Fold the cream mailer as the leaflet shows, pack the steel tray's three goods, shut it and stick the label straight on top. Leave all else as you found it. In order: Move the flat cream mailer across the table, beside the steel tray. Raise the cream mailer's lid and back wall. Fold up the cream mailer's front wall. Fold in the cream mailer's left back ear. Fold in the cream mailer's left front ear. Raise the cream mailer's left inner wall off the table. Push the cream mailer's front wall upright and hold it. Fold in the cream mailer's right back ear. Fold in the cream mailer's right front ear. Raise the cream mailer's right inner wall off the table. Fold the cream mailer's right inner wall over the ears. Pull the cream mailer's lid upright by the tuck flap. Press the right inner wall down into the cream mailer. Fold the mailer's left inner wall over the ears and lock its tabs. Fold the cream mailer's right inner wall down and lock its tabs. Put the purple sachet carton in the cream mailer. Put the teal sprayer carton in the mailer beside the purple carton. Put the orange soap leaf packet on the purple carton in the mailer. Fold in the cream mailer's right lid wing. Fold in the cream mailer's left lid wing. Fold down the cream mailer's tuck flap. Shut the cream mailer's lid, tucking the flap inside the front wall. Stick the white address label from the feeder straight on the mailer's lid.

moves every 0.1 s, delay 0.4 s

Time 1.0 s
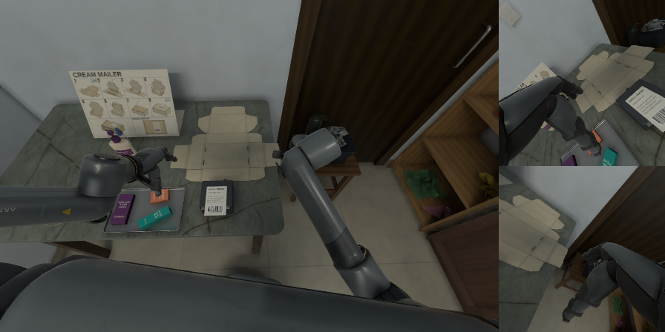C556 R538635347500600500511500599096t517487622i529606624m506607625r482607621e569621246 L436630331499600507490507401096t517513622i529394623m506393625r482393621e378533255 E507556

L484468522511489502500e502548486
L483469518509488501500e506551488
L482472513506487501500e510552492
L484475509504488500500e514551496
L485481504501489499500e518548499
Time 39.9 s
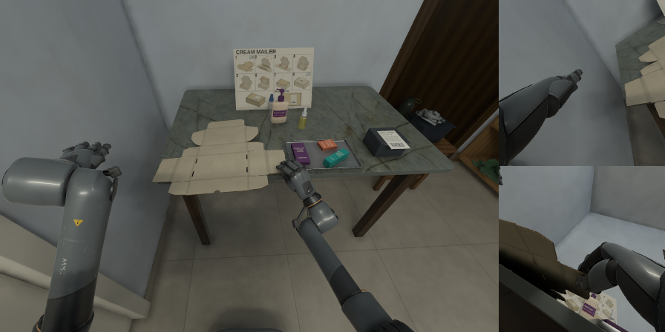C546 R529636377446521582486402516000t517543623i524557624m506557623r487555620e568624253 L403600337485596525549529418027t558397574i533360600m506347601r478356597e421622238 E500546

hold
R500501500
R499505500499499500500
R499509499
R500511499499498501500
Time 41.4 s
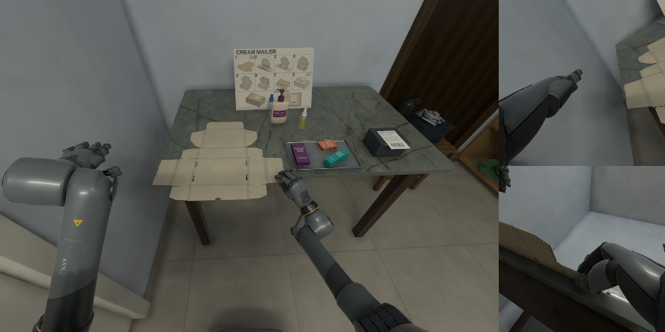C546 R529647377443520580488402516000t517543623i524556624m506557623r487556620e566623259 L403600337485596525549529418027t558397574i533360600m506347601r478356597e421622238 E500546

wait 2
Rt504521491i499483492m500494497 L511506505499511500500
Rt502509497i499493497m500497499r500499499 L522513509498522500500
Rt500499500i500501500m500501500r500501500 L525516511498526500500
R501501499t500499500i500501500 L525516511498527500500
R505501491t500499500i500502500m500502500r500502500 L525517511497527499500
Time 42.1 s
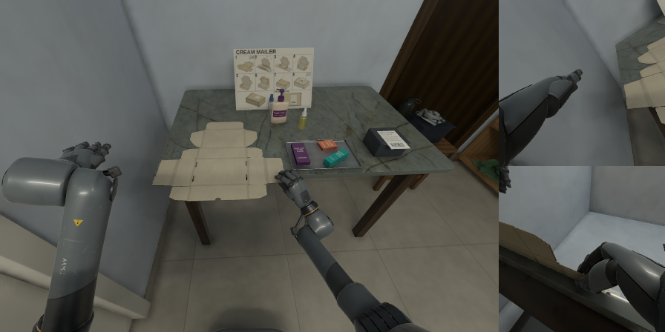C546 R529647377443520580488402516000t517542623i524556624m506557623r487556620e566622259 L404600337486596526547529417027t558397574i533360600m506347601r478356597e421622237 E500546

R510501483t500498500i500502500m500502500r500502500 L526516512497527499500
R513500479t500495500i500504500m500504500r500505500 L526515512498527499500
R513496479t500487500i501511500m500511500r499511501 L526515511498527499500
R511484482t500482500i501515501m500515501r499514501 L525515511498526499500
R509470486500500500500i501511501m500511501 L523514511498525499500
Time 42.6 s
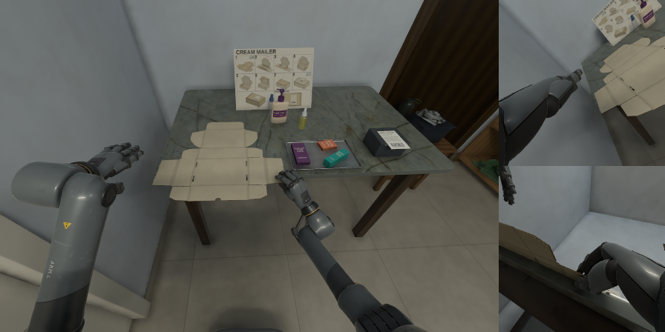C546 R531647374443521579488402517003t517540624i525559624m506560624r486558620e568623255 L418610343498597524501524403027t558397574i533360600m506347601r478356597e416620235 E500546

R507460488i500504500m500504500r500504500 L515509507499516499500
R506458489i500499500m500499500
R504473493
hold
hold
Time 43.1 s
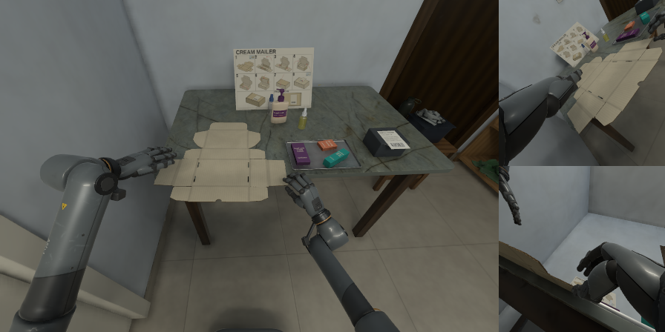C546 R537638364443521579487402517036t517522624i526574625m506574625r485573621e575624240 L431618349509598518457520412027t558397574i533360600m506347601r478356597e410616241 E500546

hold
hold
R500499499
R500499500
R500498503499501500500
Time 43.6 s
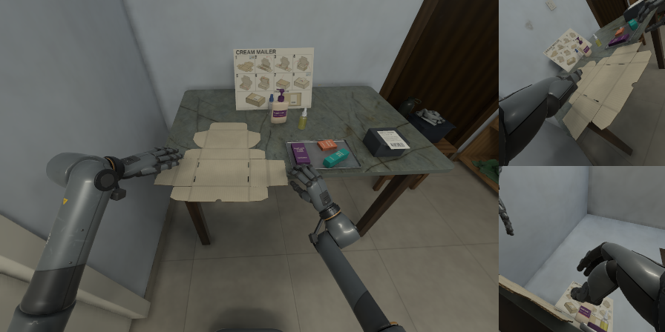C546 R538629362443521579487402517036t517521624i526573625m506573625r485573621e576624237 L432618349510598518455521413027t558397574i533360600m506347601r478356597e410616241 E500546

R501495508498502500500
R501491512497503500500e505498505
R500487516495504500500e510497507
R498486518493504500500e511497508
R496486519491504500500e511496509
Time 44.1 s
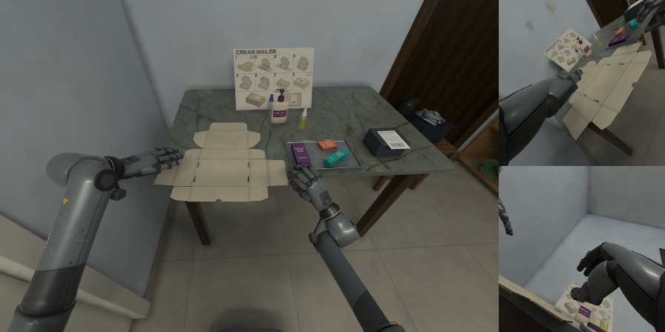C546 R538629363443521579488402518036t517521624i526573625m506573625r485573621e576624237 L432618349510598519455521413027t558397574i533360600m506347601r478356597e410616242 E500546

R492485519488503500500e512495511
R487486516486502499500e514494512
R481489511484500497500e515493513
R477493505483497494500
R474496498482495491500
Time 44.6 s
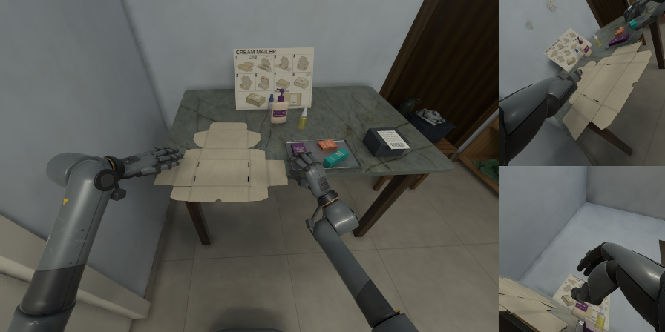C546 R537622373449532580489406531036t517521624i526573625m506573625r485573621e582622243 L432618349510598519455521413027t558397574i533360600m506347601r478356597e410616242 E500546

R473500490482493488500e517489514
R473503481482491485500e515489513
R473506473483488483500e516487514
R478508468484487482500e517486514
R482509463484486481500e516486514
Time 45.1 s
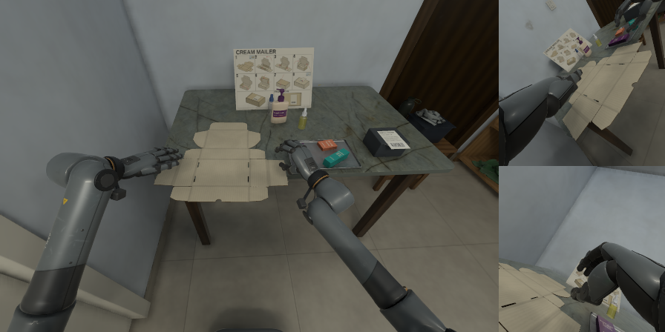C546 R525619375451561563478422558036t517521624i526573625m506573625r485573621e591617251 L432618349510598519455521413027t558397574i533360600m506347601r478356597e410616242 E500546

R487509460485486481500e514486513
R491508460487486482500e513487511
R496508463489487484500e511488510
R499506468491489487500e509490508
R501504474493490489500e507492507
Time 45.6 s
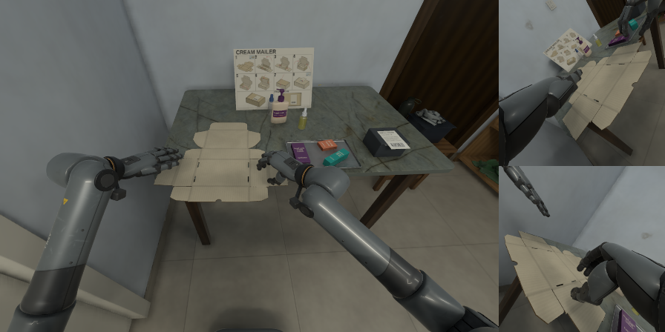C546 R513624357466589530442455568036t517521624i526573625m506573625r485572621e598610258 L432618349510598518455521413027t558397574i533360600m506347601r478356597e410616242 E500546

R502503481495493492500e504494505
R502502489497496495500e502496503
R501500496498498498500
R500500499
hold
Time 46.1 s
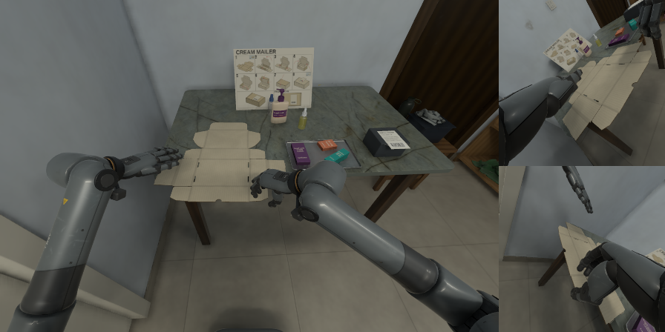C546 R512627340485598510421482559036t517521624i526573625m506573625r485572621e602606261 L432618349510598519455521413027t558397574i533360600m506347601r478356597e410616242 E500546

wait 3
R500500501
hold
hold
R500500500
Rt509505500i501508500m500503501r500501500
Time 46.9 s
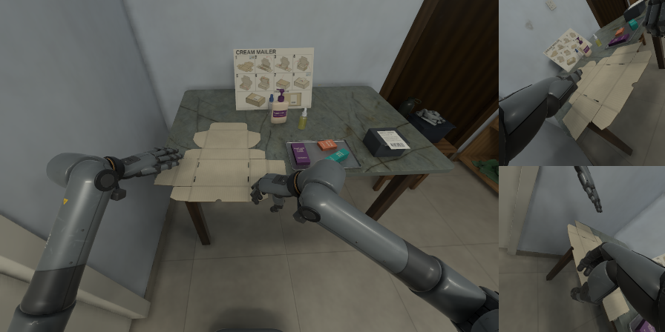C546 R513628337490599507418488556036t517521624i526573625m506573625r485573621e603605262 L432618349510598519455521413027t558397574i533360600m506347601r478356597e410616242 E500546

Rt535521495i503527498m500516504r499509502
Rt550541481i505551487m500545500r497528501
Rt542557465i506556475m500561488r495556488
R500500500t508562457i505540475m500559474r494556478
Rt490544468i502519484r496539477
Ri501507492
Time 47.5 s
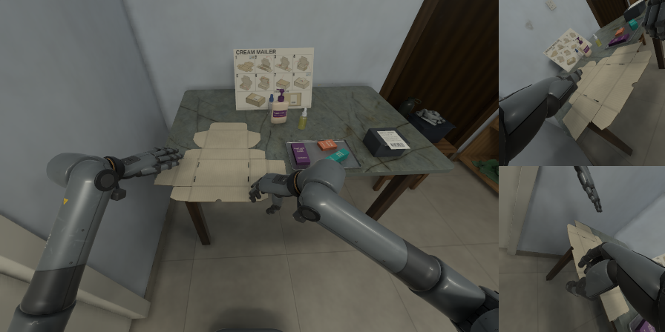C546 R513628337490599507418488556039t541532623i528591625m506584628r485578622e603605262 L432618349510598519455521413027t558397574i533360600m506347601r478356597e410616242 E500546

Rm500505494r499507493
Rt495503498
B506500501
Rt499501499 B519500503
B535500506
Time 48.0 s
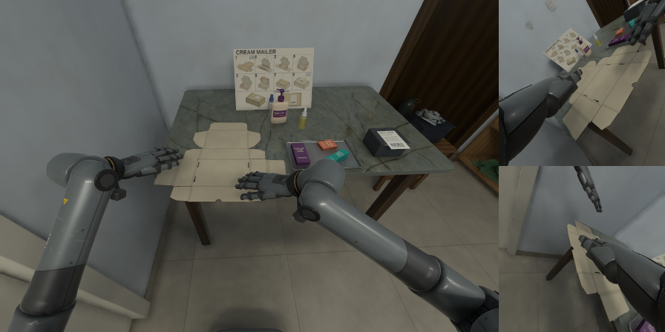C546 R513628337490599507418488556029t561601575i533641597m506651603r478642599e603605262 L432618349510598519455521413027t558397574i533360600m506347601r478356597e410616242 E500546

B547500509
Rt499500500 B554501511
Ri500500501 B556501511
B552501509
B544500506
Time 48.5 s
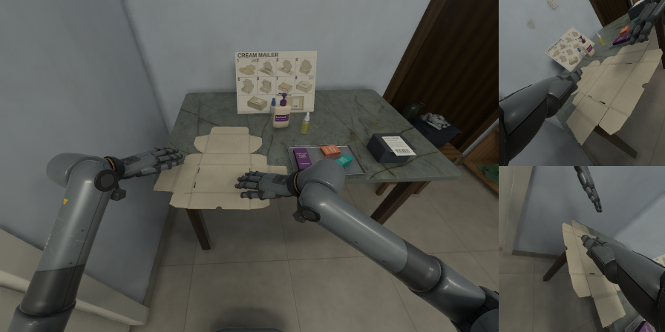C546 R513628337490599507418488556028t559603574i533642596m506653601r478644597e603605263 L432618350510598519455521413027t558397574i533360600m506347601r478356597e410616242 E500546

B532500505
B517500503
Ri500500499
hold
hold
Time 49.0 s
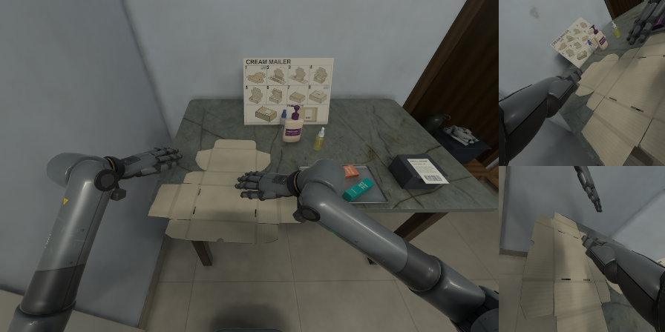C546 R513628337490599506418488556028t558603574i533642597m506653601r478644597e603605260 L432618349510598518455521413027t558397574i533360600m506347601r478356597e410616239 E500546

Ri500501500
hold
hold
hold
E500502
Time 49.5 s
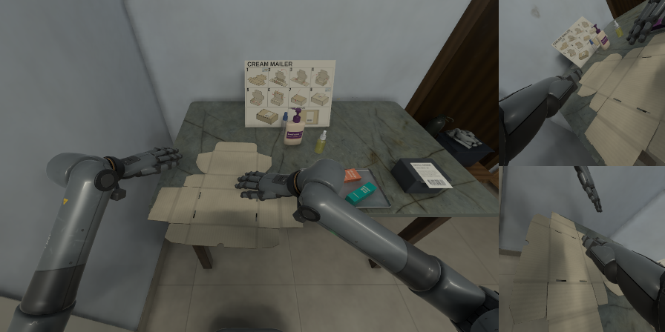C546 R513628337490599507418488556028t558603574i533642596m506653601r478644597e603605263 L432618350510598519455521413027t558397574i533360600m506347601r478356597e410616242 E500546

E500509
E500517
E500517
hold
hold
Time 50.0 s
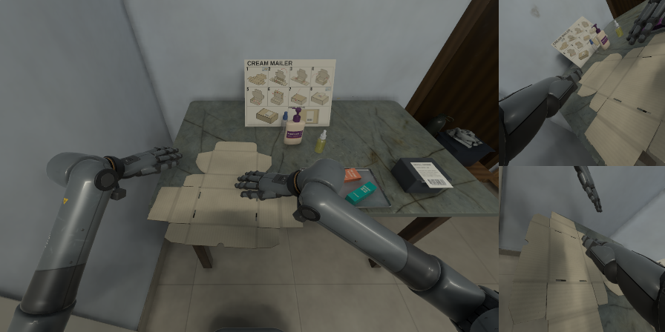C546 R513628337490599507418488556028t558603574i533643597m506653601r478644597e603605263 L432618349510598519455521413027t558397574i533360600m506347601r478356597e410616242 E500546

hold
hold
hold
hold
R499502498 L499503498500501500500
R494516489500499499500 L491519488498506501500
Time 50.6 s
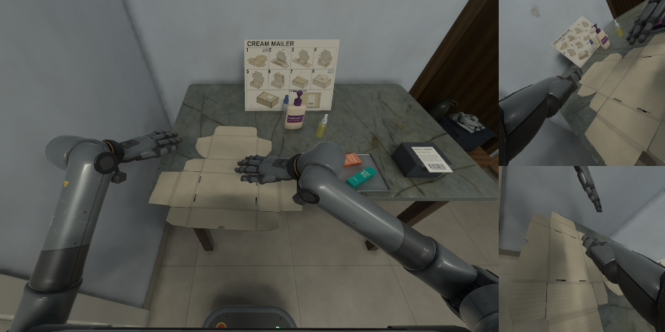C550 R513627338490599507418488556028t558603574i533643597m506653601r478644597e603604263 L432616350510598519455521413027t558397574i533360600m506347601r478356597e410615242 E500550

R489529480499498498500 L483536477497512502500
R488533478 L480544473497515502500
R490533482499499498500 L480544474497514503500
R494532493 L483542480497512503500
R498529502 L488539487497510502500e499499493
R500523503 L494535495498506501500
R500516501 L498529501
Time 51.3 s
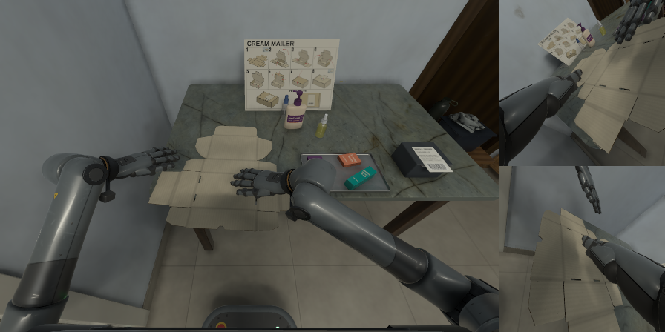C550 R509639330492600505417490554028t558603574i533643597m506653601r478644597e601608257 L425632341510599513440516422027t558397574i533360600m506347601r478356597e407613231 E500550

R500507500m500499501 L500522503
Rm500499502 L500517501
R500503500 L501514500i500499498r500501501
Ri500499501m500498503 Li500503503m500504504r500501502
Rm500497504 Li500501500m500504505r500501502
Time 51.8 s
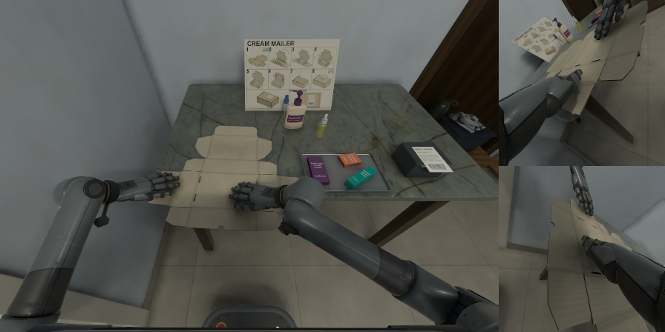C550 R508651330492600505416491554029t558603574i533643596m506655599r478644597e599610255 L420651337509599510430513430028t558397574i533359599m506346600r478356597e408614230 E500550

Ri500499500m500496505 Li500504503m500505506
R500502501499499499500 L500508499495499503500i500501500m500504505r500502502
R500503505499496499500i500500499m500496505 L500508493495496503500i500504503m500505506
R501503509499493499500m500496505 L500508488495494504500i500501499m500506507
R501503510498491498500 L500508484495492504500i499504503r500503503
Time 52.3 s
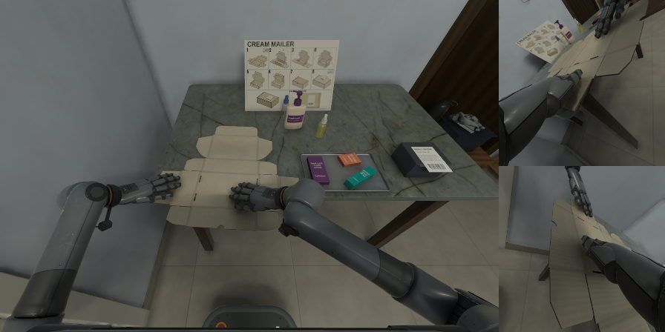C550 R508651330492599506417490554030t558603574i533643597m506655599r478645597e599610255 L420653337511599513431517430030t558397574i533356596m506344597r478354596e408614229 E500550

R501502510498492498500i500500501m500495505 L500508483495493503500i500501499m500507508r500503504
R500502506i500500501 L499508488495496503500i500503501m500507509
R500503503499499498500 L498508494i500500497m500508509r500504505
R500503501 Li500501498m500509511r500504505
R500503501498500498500 Li500499496m500511512
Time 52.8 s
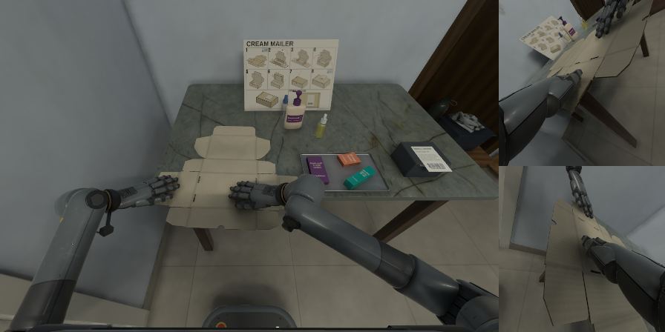C550 R508651333491599506412489547029t558603574i533643596m506655599r478645597e600608260 L420653333510599513437517424030t558397574i533356595m506344597r478354595e411615223 E500550

Rm500495505 Li500500499
Li500501502m500513514
R501503500m500495506 L499504498i500502505m500512514
Rm500495506 L499490499m500513514
L497477503i500503505m500514515
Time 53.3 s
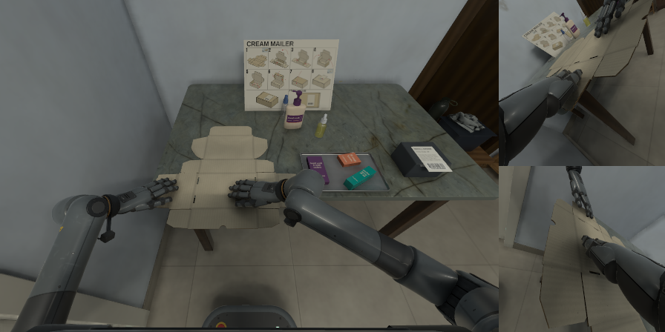C550 R508651334491599505410489543029t558603574i533643597m506654600r478645597e600606262 L421653331509599513440516422031t558397574i534356591m506343596r478353594e412615220 E500550

Rm500494507 L495479518499498500500i500501502m500511511r500502502
R501503501500500498500 L494487534502497498500m499500500r500499498e498503531
R501506503507498499500 L492494543503497498500m500493493e500503538
R501510505514497501500m500494506 L491497547504497497500m500492492e499501540
R501510507518496502500 L490499548504497497500m500494493r500499499e500499540
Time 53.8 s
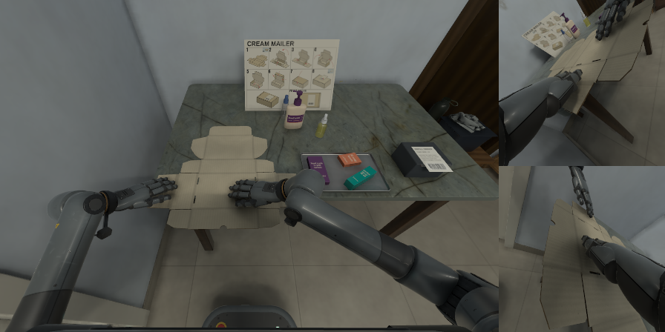C550 R508651334490599505410489543029t558603574i533643597m506654600r478645597e600606262 L420646332508599511440514421024t558397574i533358596m506355610r478358600e410614224 E500550

R501509508519496501500m500496504 L490499547505497498500
R500509509519496501500 L493500544505497498500m500498498
R500508509519496502500m500498502 L497503539504497498500
R501508509520496502500t499500500m500500501 L503509532503498499500
R501507509518497502500m500501500 L508515525
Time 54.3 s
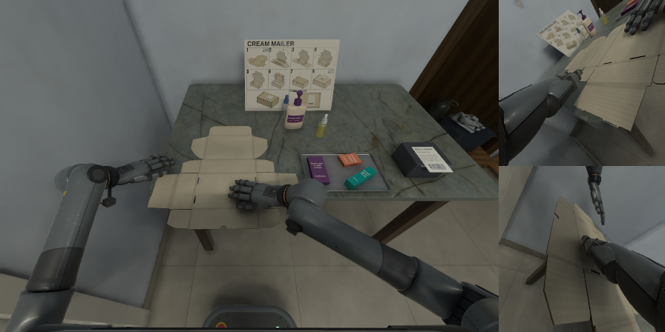C550 R508653337486596524409478536027t558603574i533643596m506651604r478645597e601608256 L416644354512598517445521419027t558397574i533358596m506349603r478356597e409615241 E500550

R500506506511498500500t500500501m500500499 L511518520
Rt501500501i500498502m500500499 L512518517
R501503502501500498500t500500501 L508511510
Rt502499500 L503504503
R501503501500501498500i500497503
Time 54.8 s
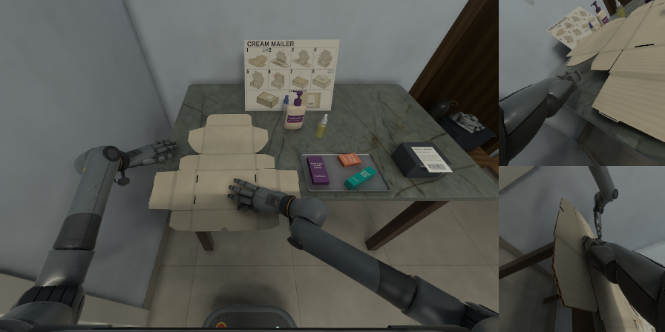C550 R508656342477580555409462518027t557603573i533644595m506651605r478645597e601610249 L415648374515596523448527419028t558397574i533358596m506347601r478356597e412613258 E500550

Rt503499500
hold
Ri500497504
hold
L506500501
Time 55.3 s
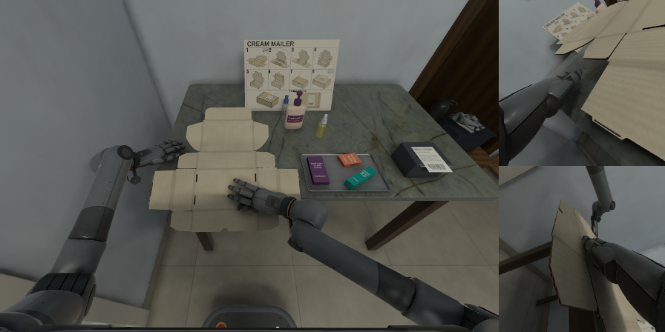C550 R507656343476578558409461516028t557604574i533643595m506651603r478645597e601610249 L419652378514596523448527419028t558397574i533358596m506347601r478356597e414613262 E500550

L518500503
Rt503499500m500501500 L527501504
Ri499496504m500501499 L528501504
R502503499496502498500t504499500m500501499 L529500504
R502503495488504498500t504498499 L528500504
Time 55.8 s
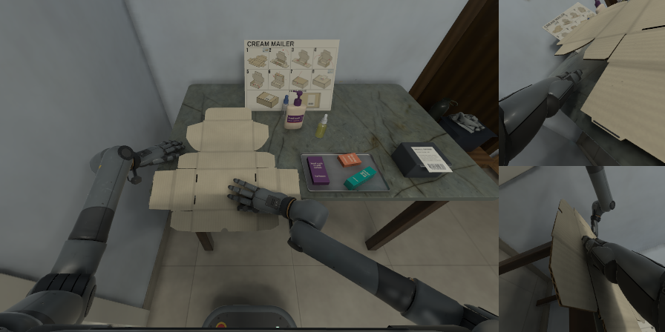C550 R507656343476578558409461516028t557604574i533643596m506651603r478645597e601610249 L421652378514596523448527419028t558397574i533358596m506347601r478356597e416613262 E500550

R501503492482506498500t502499499i499496505 L522500503
R501502491480507498500t496502500 L511500501
R501501490479507498500t493503501
R500501490479507497500i499495506
R500501490479507497500t498501500e493504508
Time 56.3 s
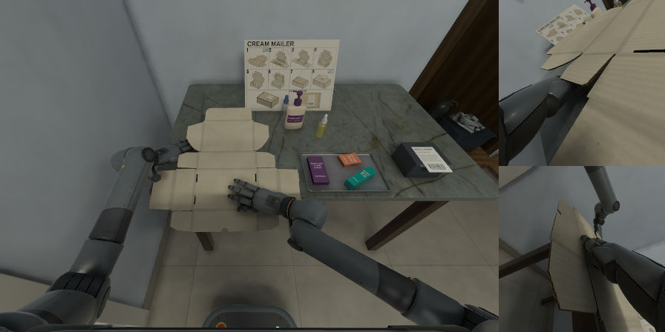C550 R508656341478583552410462521030t561602574i533644595m506653601r478645597e601610249 L435653380514596523448527419028t558397574i533358596m506347601r478356597e420615263 E500550

R501502491478506497500t499500500i499495505r500498502e494503510
R500502491477506497500m500496505e494501514
R500502490477507497500t502499500m500494507 L500499501
R502504492481505496500t501500500m500493508 Li500499499
R503506495t501500500r501492510
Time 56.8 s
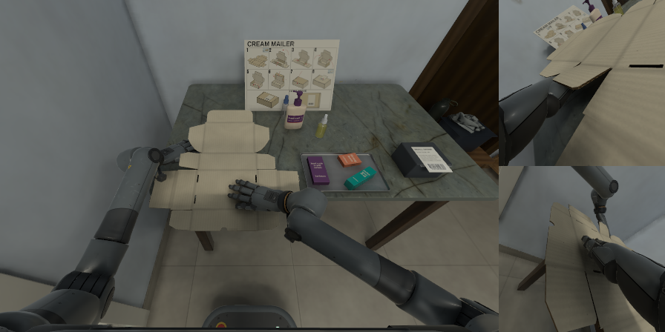C550 R507655335482596522414474543030t557604574i533643597m506656597r478647594e599611252 L438653381515596523448527419028t558397574i533358597m506347601r478356597e421616263 E500550

hold
Rt501500500i500500501m500490511r501490512 Lt499500500i500499499
Rm500490512r501489513
Rt501500500i500501500m500489512r501488514 L500497503500506499500i500499499
Ri500498502m500489512r501488514 L498493509500518499500t499499500
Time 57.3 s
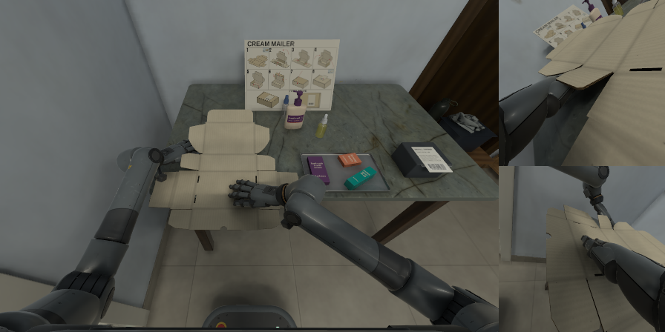C550 R506652331482598497417486555029t558603574i533640599m506657596r477650589e598611256 L438653381514596523448527419028t558397574i533358597m506347601r478356597e422616263 E500550

Ri500500499r501488514 L500486511500523499500
Ri500499500r501489512 L506480508501520498500
Rt498501500i501504495m500490511r501488513 L509476503502517497500t501500500
Ri501504494r501487514 L508473500503518495500
R502512496493500495500i501505493m500490511 L506473496503517494500
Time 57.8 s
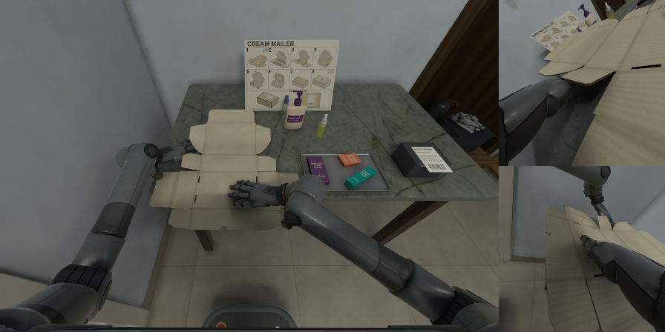C550 R506651331481598498418486555028t560603574i533639601m506655598r478648593e598611256 L437651383518596520435527429028t557396574i533357597m506347601r478356597e417610271 E500550

Rt501500500i500504495m500489512r502486515 L502472491502516495500t499500500
Rm500489511r502486514 L499474481501511496500t502501500
Ri500500499 L499477471500505498500
Rr501488511 L500481464t504501500e491515469
Rt499500500r501489510 L501485461t504501500
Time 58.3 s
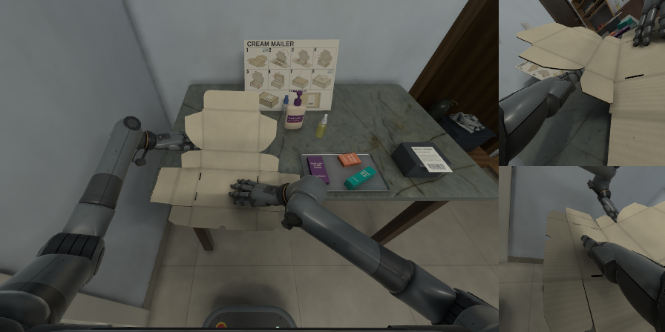C550 R506651331481598499418485556028t559603574i533640600m506654600r478647594e598611255 L441639383530594518419535453028t557396574i533357596m506347601r478356597e415604279 E500550

R503512497t498501500i500504495m500492508 L502491459
Rr501490509 L501497458t504501499
Rm500493508 L501503460t504501499
Rm500493508r501490509 L501508463
Rt501500500m500492508 L500511468
